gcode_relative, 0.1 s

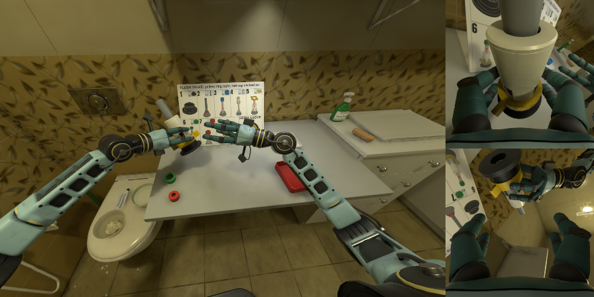R 553 -74 1042, 51 86 3, -78 45 42, 107, tips 19 -62 131, 19 62 131, -19 62 131, -19 -62 131. L 620 44 978, 58 -73 -35, -52 -67 54, 45, tips 19 31 130, 19 -30 130, -19 -44 131, -19 44 131. Base. Head -11 41. Camera 137 -17 1322, 73 -15 -66, -20 -98 0

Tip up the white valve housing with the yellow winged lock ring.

T1 G91 G1 X1.2 Y1.8 Z-1.0 A6.2 B7.9 C1.2 S107.4
T2 G91 G1 X-0.2 Y-0.2 Z6.4 A-2.1 B3.1 C2.2 S29.7
